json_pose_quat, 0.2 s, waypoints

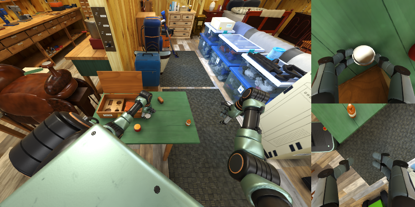R 638 -100 190, 4 14 -99, 100 1 4, 44, tips 0 -31 145, 12 30 147, -12 31 147. L 476 384 16, 1 0 -100, -100 8 -1, 47, tips 0 35 145, 12 -30 146, -12 -28 146. Base. Camera 105 55 758, 53 36 -77, 57 -82 1
{"right": {"position": [0.638, -0.100, 0.190], "rotation": [0.036, -0.699, -0.711, -0.062], "gripper": 0.044, "thumb": [0.000, -0.031, 0.145], "index": [0.012, 0.030, 0.147], "middle": [-0.012, 0.031, 0.147]}, "left": {"position": [0.476, 0.384, 0.016], "rotation": [0.003, -0.677, 0.736, -0.004], "gripper": 0.047, "thumb": [0.000, 0.035, 0.145], "index": [0.012, -0.030, 0.146], "middle": [-0.012, -0.028, 0.146]}, "base": [0.000, 0.000, 0.000]}

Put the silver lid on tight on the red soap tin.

{"right": {"position": [0.638, -0.099, 0.190], "rotation": [0.044, -0.701, -0.709, -0.063], "gripper": 0.055, "thumb": [0.000, -0.040, 0.145], "index": [0.012, 0.038, 0.147], "middle": [-0.012, 0.039, 0.147]}, "left": {"position": [0.476, 0.384, 0.019], "rotation": [0.003, -0.677, 0.736, -0.005], "gripper": 0.032, "thumb": [0.000, 0.021, 0.142], "index": [0.012, -0.019, 0.144], "middle": [-0.012, -0.019, 0.144]}}
